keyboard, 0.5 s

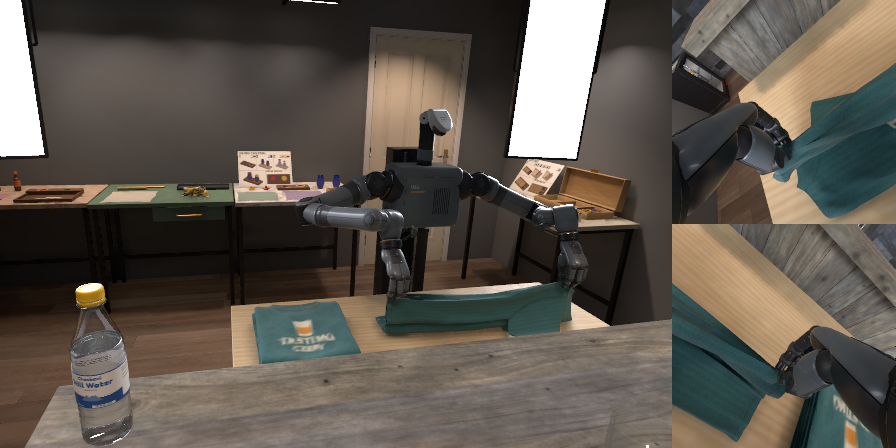R 208 581 1245, -4 98 18, 22 19 -96, 0, tips 17 47 120, 25 60 125, 6 60 125, -13 54 121. L 788 580 1374, -5 98 18, -22 -19 96, 0, tips 18 -45 121, 25 -61 125, 6 -60 125, -13 -53 121. Base. Camera 729, 1 28 96, 100 -3 0

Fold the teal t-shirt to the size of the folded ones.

R> a9 r38 w38 i3 j1 L> a10 r37 w40 i4
